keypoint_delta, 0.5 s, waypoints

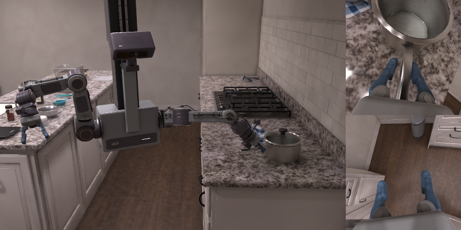R -560 471 1155, 31 79 -53, -92 11 -38, 72. L 403 627 1361, 64 72 27, 40 -1 -92, 24. Base. Camera 701, -1 32 95, 100 2 0

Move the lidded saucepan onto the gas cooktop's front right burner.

R500500500 L500502500491499525509498481 B500500500
